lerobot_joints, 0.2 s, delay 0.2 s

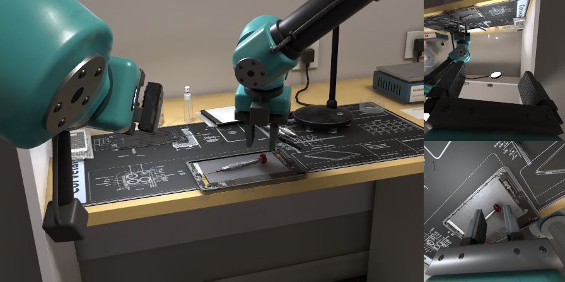R joints -15 69 67 -40 48 88, 815 -67 54, 19 -11 -98, -72 -69 -6, 33. L joints 23 17 118 93 35 24, 552 327 263, 78 -46 -42, 58 79 20, 94. Camera 123 465 393, 80 -48 -37, -53 -85 -4
{"right_j1.pos": -15.0, "right_j2.pos": 69.0, "right_j3.pos": 66.6, "right_j4.pos": -39.9, "right_j5.pos": 47.7, "right_j6.pos": 87.8, "right_grip.pos": 35, "left_j1.pos": 23.4, "left_j2.pos": 17.3, "left_j3.pos": 117.9, "left_j4.pos": 93.4, "left_j5.pos": 35.1, "left_j6.pos": 24.2, "left_grip.pos": 100}

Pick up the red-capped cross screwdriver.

{"right_j1.pos": -17.7, "right_j2.pos": 76.4, "right_j3.pos": 49.3, "right_j4.pos": -26.9, "right_j5.pos": 61.3, "right_j6.pos": 107.3, "right_grip.pos": 35, "left_j1.pos": 23.4, "left_j2.pos": 17.4, "left_j3.pos": 117.9, "left_j4.pos": 93.3, "left_j5.pos": 35.1, "left_j6.pos": 24.3, "left_grip.pos": 100}
